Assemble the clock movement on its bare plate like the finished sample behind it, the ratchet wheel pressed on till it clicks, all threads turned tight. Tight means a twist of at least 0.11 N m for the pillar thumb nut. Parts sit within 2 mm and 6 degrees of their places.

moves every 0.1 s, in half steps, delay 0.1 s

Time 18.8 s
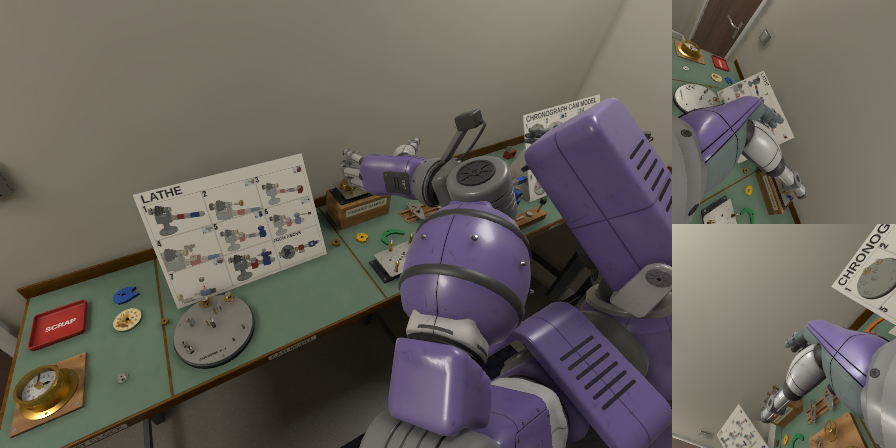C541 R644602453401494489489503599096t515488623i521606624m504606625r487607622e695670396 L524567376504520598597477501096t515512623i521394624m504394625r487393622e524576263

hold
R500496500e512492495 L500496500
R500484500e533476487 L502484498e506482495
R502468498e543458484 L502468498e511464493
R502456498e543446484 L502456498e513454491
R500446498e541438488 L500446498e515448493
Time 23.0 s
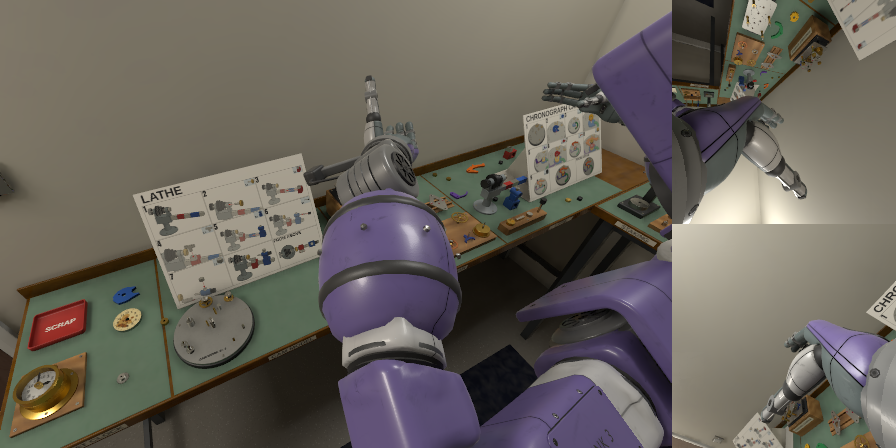C541 R644571453401494489489502599096t515488623i521606624m504606625r487607622e715629386 L521551379493456589451424458096t515512623i521394624m504394625r487393622e522560253

L418538505508474409500e484540501
R500500500 L418558503504472411500e486536503
L422576503498470414500
L430592500492470416500
L444604499489472419500
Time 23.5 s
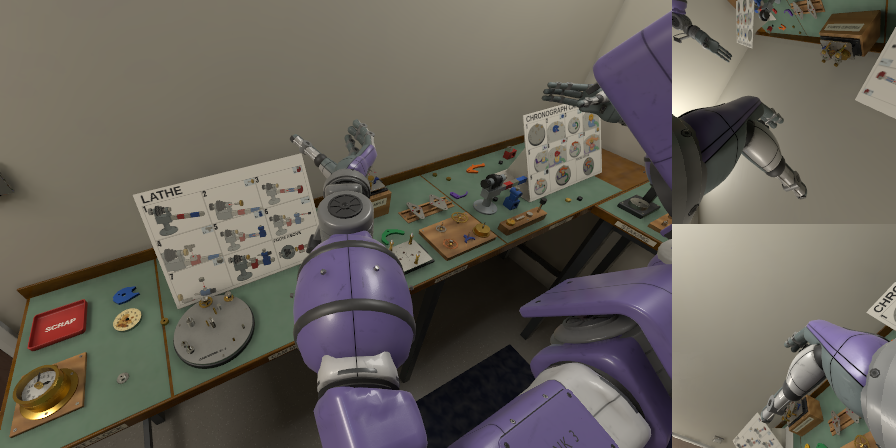C541 R644571453401494489489502599096t515488623i521606624m504606625r487607622e715629386 L498566380441481578424481438096t515512623i521394624m504394625r487393622e518570253

L457612496483474423500e491528507
L473616494479478430500e491528507
L491616493480482434500e491526511
L503608490478484438500e493524507
L513604489477486442500
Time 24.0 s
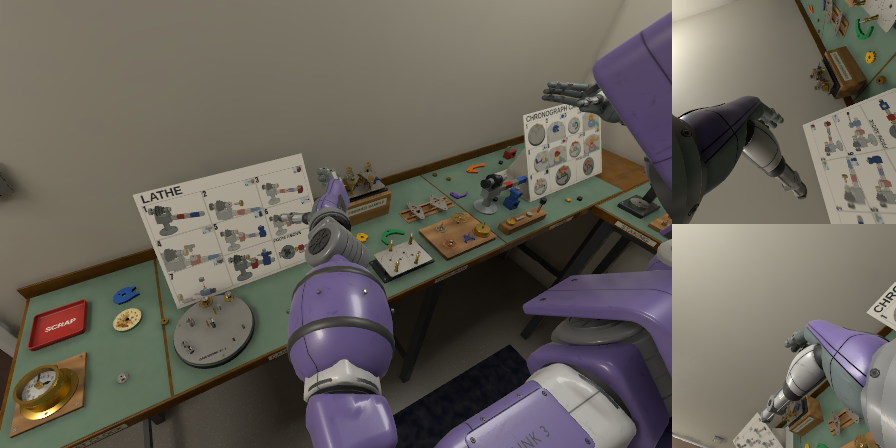C541 R644571453401494489489502599096t515488623i521606624m504606625r487607622e715629386 L490599378432538562439518422096t515512623i521394624m504394625r487393622e516578256

L523590490477490450500
L527582489480492456500
L527566489483494463500
L525554490485496469500
L523540490488496475500
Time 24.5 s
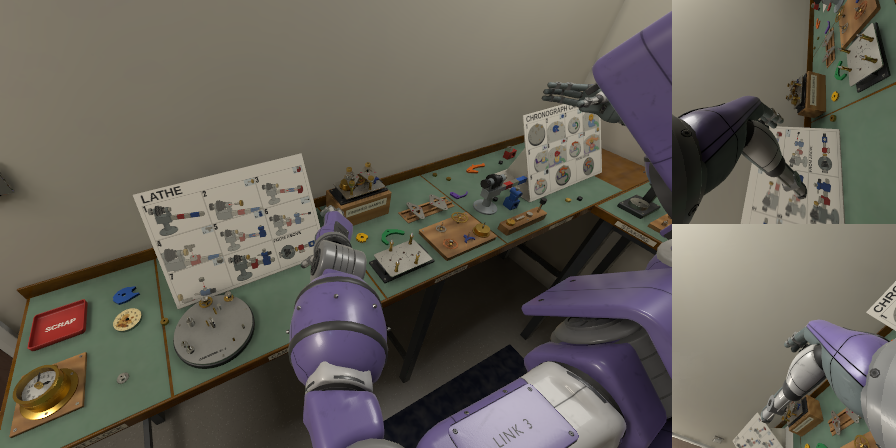C541 R644571453401494489489502599096t515488623i521606624m504606625r487607622e715629386 L496623374451574547455525414096t515512623i521394624m504394625r487393622e514582258

L517530492490498481500
L512516497493500489500
L504506500
hold
L500500500
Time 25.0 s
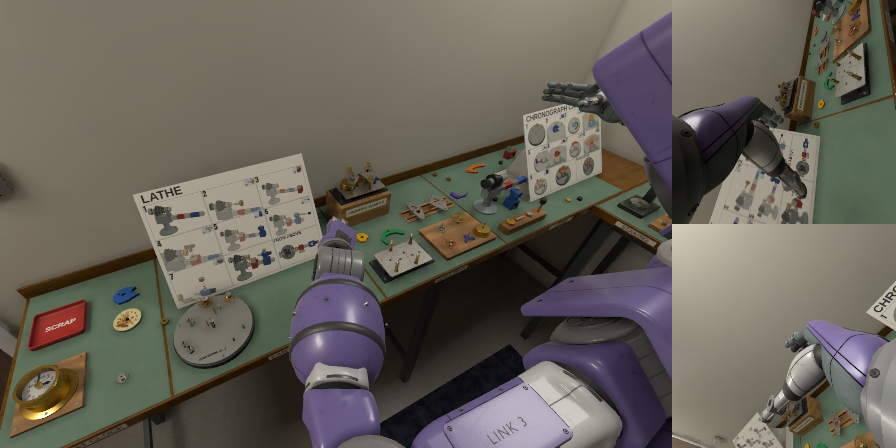C541 R644571453401494489489502599096t515488623i521606624m504606625r487607622e715629386 L500629373460582541459524412096t515512623i521394624m504394625r487393622e513584259

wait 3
Li501500500r500513502
Li502500500m501500500r500540494
Lm502500500r502561468
Li502500500m502500500r503552450
Lr503526453
hold
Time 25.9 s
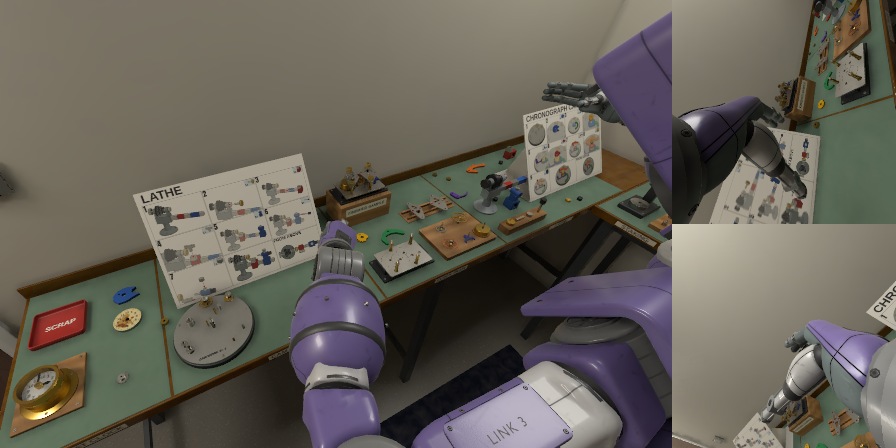C541 R644571453401494489489502599096t515488623i521606624m504606625r487607622e715629386 L500629373460582541459524412096t515512623i523394624m506394625r489454594e513584259

hold
Lr500500496
R498498500498500502500
R494492497495496507500
R483480492492492517500e496500504
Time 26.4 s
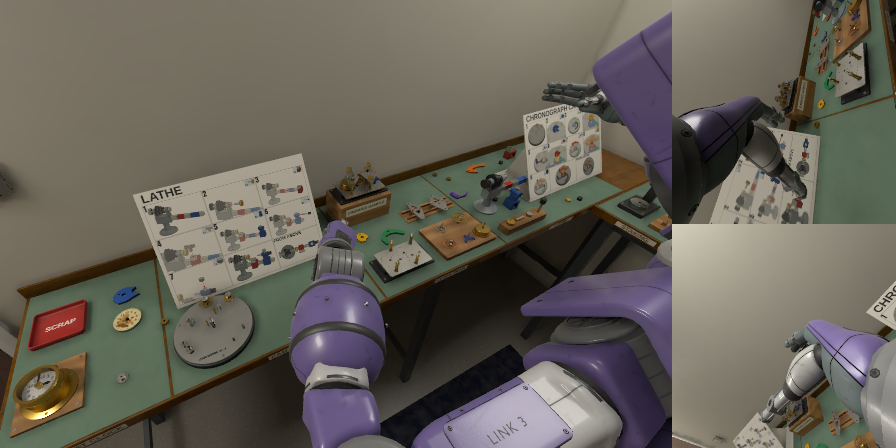C541 R644571453401494489489503599096t515488623i521606624m504606625r487607622e715629386 L500629373460582541459524412096t515512623i524395624m506394625r490460566e513584259

R475468486484488528500e493500507
R468456481477482538500e489500511
R464444477468474549500e483502516
R464436477459466558500e480502518
R466432479450462563500e478500520
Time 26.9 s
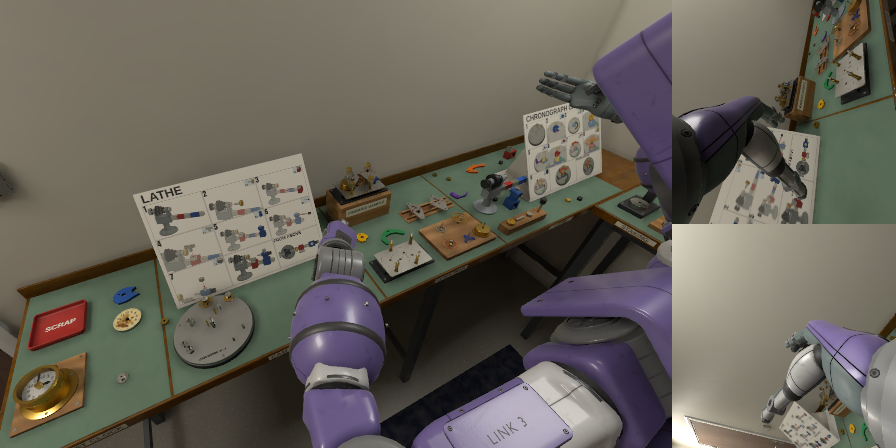C541 R637559448410462479471515595096t515488623i521606624m504606625r487607622e713629389 L500629373460582541459524412096t515512623i524395624m506394625r490460566e513584259

R468430483438454570500e474500522
R471436489428446573500e472498523
R472444501418438574500e470494525
R469462515410432570500e468492527
R461482530400428569500
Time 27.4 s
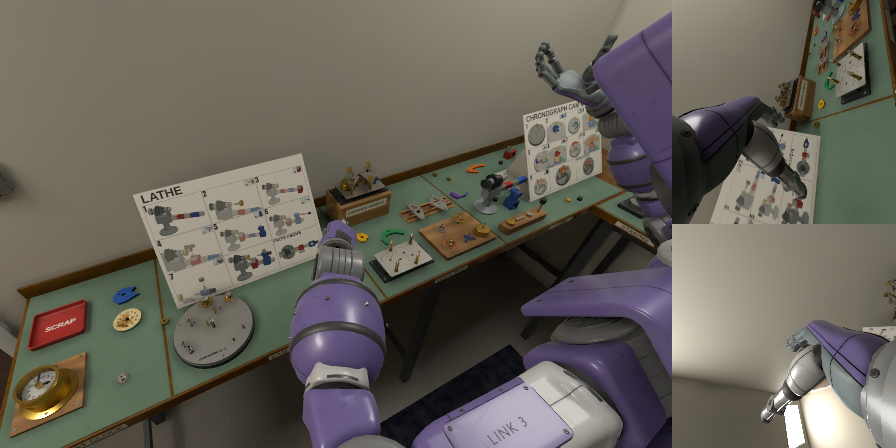C541 R631540445463408491421527555096t515488623i521606624m504606625r487607622e706628395 L500628373460582541459524412096t515512623i524395624m506394625r490460566e513584259

R449504539394426566500
R433530540387426563500
R415558538383428557500e467482529
R398586527376430552500e469476529
R392606510377440543500e470474527
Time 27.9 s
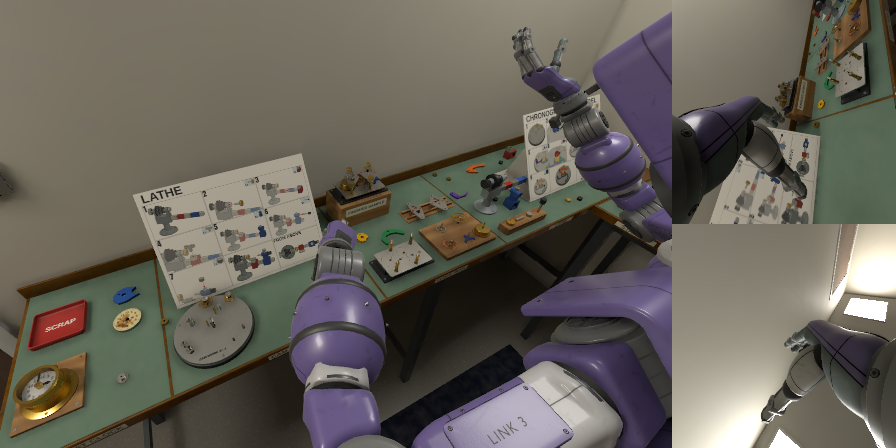C541 R616545458497432573404482479096t515488623i521606624m504606625r487607622e695625403 L500629373460582541459524412096t515512623i524395624m506394625r490460566e513584259

R391624490375450536500e470470527
R399636467376462527500e472470525
R413642450383476517500e474470522
R430646436388486508500e474470520
R453638430400498501500e478472518
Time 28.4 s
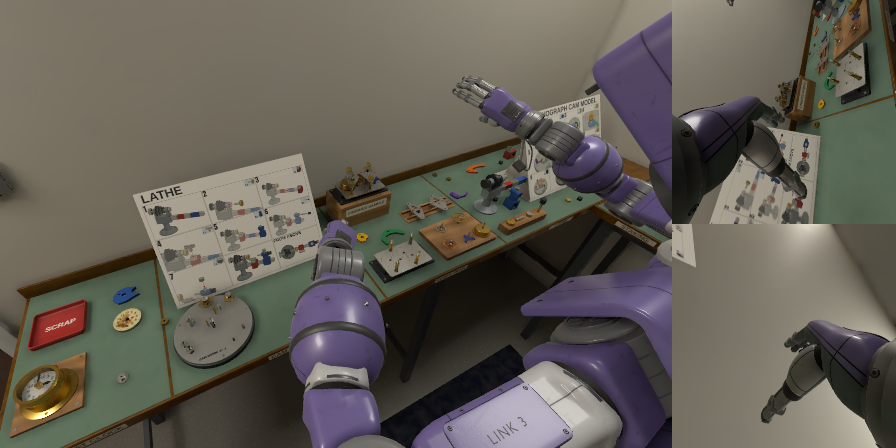C541 R587582453468531589426433497096t515488623i521606624m504606625r487607622e686619410 L500628373460582541459524412096t515512623i524395624m506394625r490460566e513584259

R473632422407506494500e477472516
R491614426423514489500e479472514
R506598433434518484500e481474514
R517584440446520483500e485478511
R522568450458520484500e487482509
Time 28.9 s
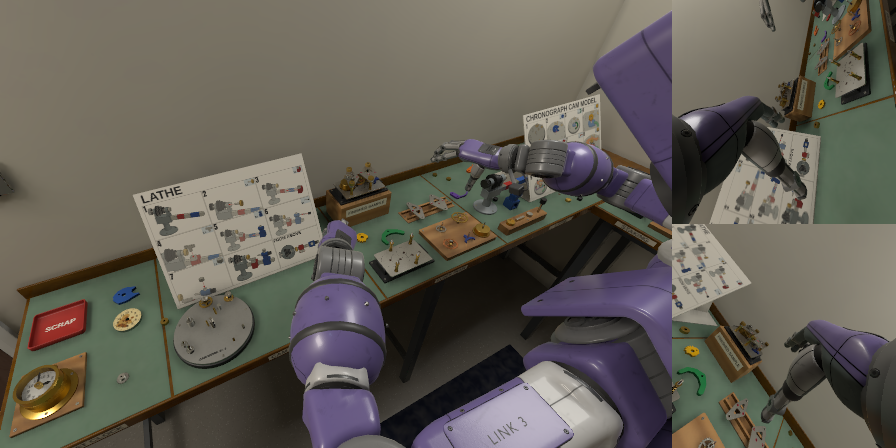C541 R581617432477587543426455550096t515488623i521606624m504606625r487607622e681612414 L500629373460582541459524412096t515512623i524395624m506394625r490460566e513584259

R523548462468516485500e486484505
R518534474479512488500e492488505
R511520485487508493500e494492503
R505510493493504495500
R502502498
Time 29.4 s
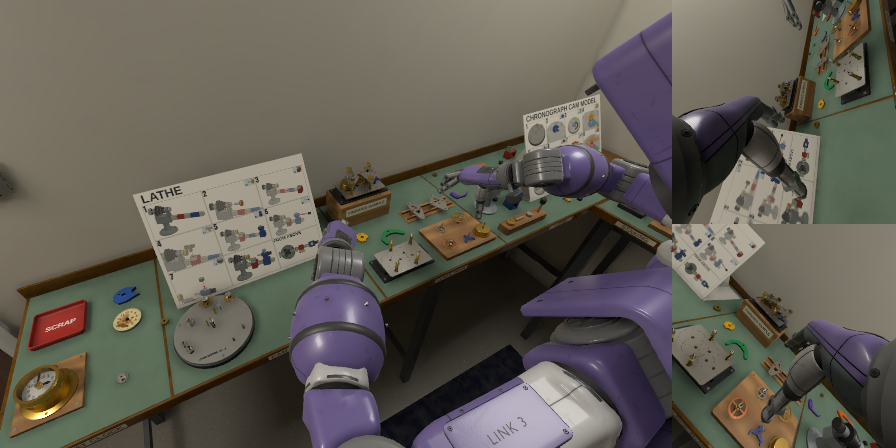C541 R587631422492598520431480569096t515488623i521606624m504606625r487607622e678608415 L500629373460582541459524412096t515512623i524395624m506394625r490460566e513584259

R500500500500500500500
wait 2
Rm500498500
Ri498500500m500481499r500489501
Ri496500500m500456485r500458494
Ri495500500m502444462r502436467
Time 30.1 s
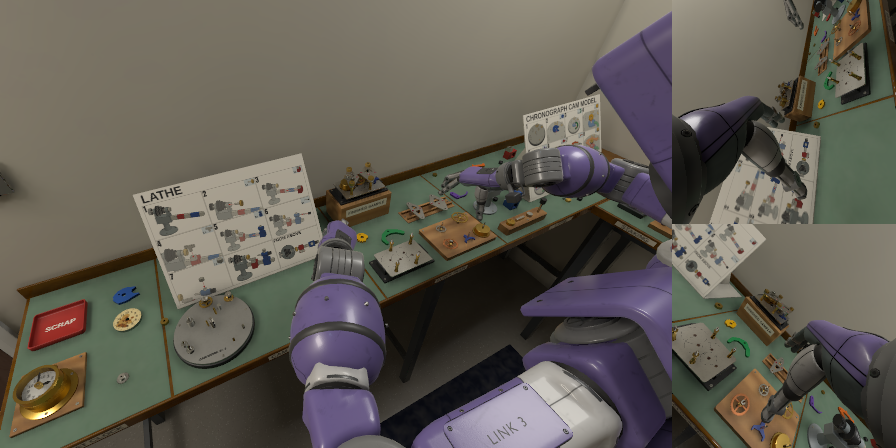C541 R587631422493598519431481570096t515488623i521606624m504602625r488605622e678608415 L500629373460582541459524412096t515512623i524395624m506394625r490460566e513584259

Rm502457456r503448447
Ri498500500m502481468r502476456
Rr501496478
Rm500499494r500499493
Rm500500495r500500495
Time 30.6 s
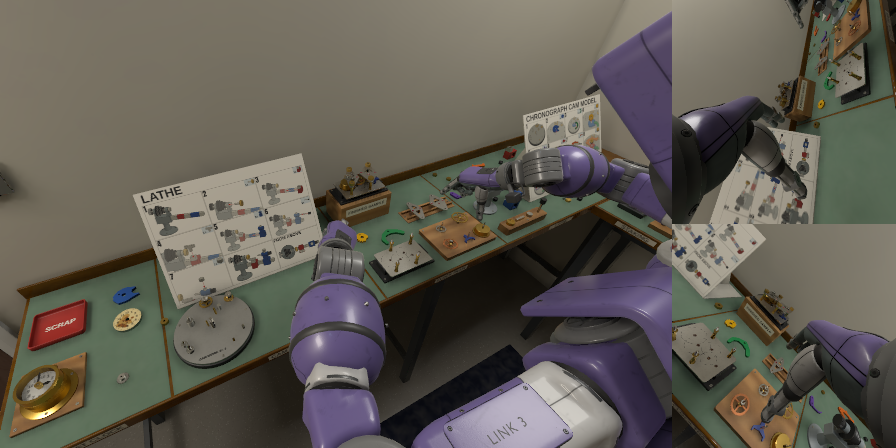C541 R587631422493598519431481570072t515488623i516605624m506544579r490540571e678608415 L500629373460582541459524412096t515512623i524395624m506394625r490460566e513584259

B501503499
B504510498
B508518496
B511524495
B511525494
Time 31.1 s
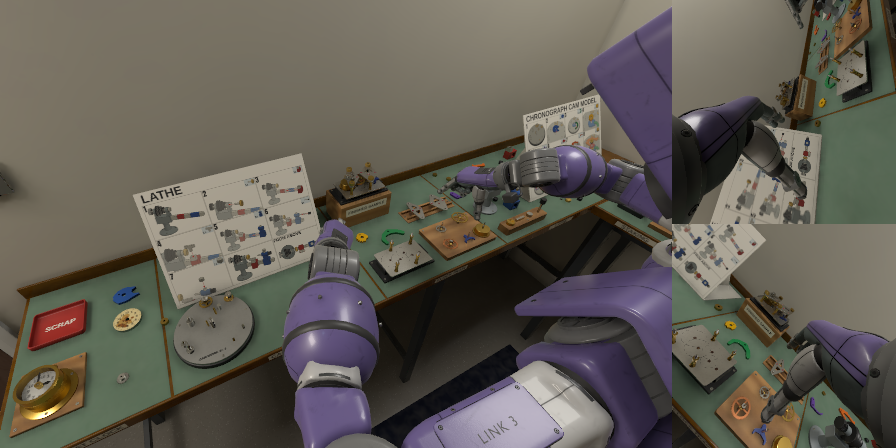C541 R584631422493598520431481570072t515488623i516606624m506544574r490540566e675608415 L497628373460582541459524412096t515512623i524395624m506394625r490460566e509584259

B509521495
B506513497
hold
hold
hold
